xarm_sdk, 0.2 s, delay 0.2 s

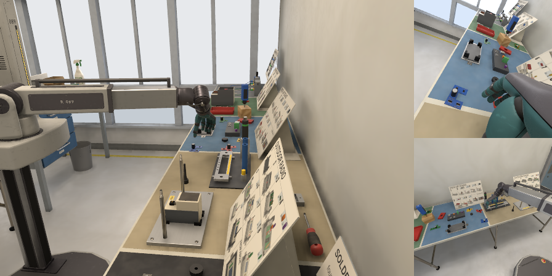R 685 349 132, -25 5 -97, 29 96 -3, 80, tips 15 0 122, 21 95 122, 4 94 123, -13 95 119, -28 95 102. Base. Camera 913 -995 587, -14 93 -34, 99 13 -3
arm.set_servo_cartesian([685.1, 348.9, 131.8, -178.4, -14.4, 162.7])
arm.set_gripper_position(727)
arm.move_thumb(14.8, -0.1, 122.2)
arm.move_index(21.1, 94.6, 121.6)
arm.move_middle(4.2, 94.4, 123.0)
arm.move_ring(-12.6, 95.0, 119.2)
arm.move_little(-28.3, 94.9, 101.8)
base.move(0.0, 0.0, 0.0)

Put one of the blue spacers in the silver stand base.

arm.set_servo_cartesian([709.0, 331.8, 137.8, -178.6, -12.8, 158.3])
arm.set_gripper_position(725)
arm.move_thumb(14.8, 0.0, 122.2)
arm.move_index(21.3, 94.3, 121.3)
arm.move_middle(4.2, 94.7, 123.0)
arm.move_ring(-12.6, 95.7, 119.1)
base.move(0.0, 0.1, 0.0)
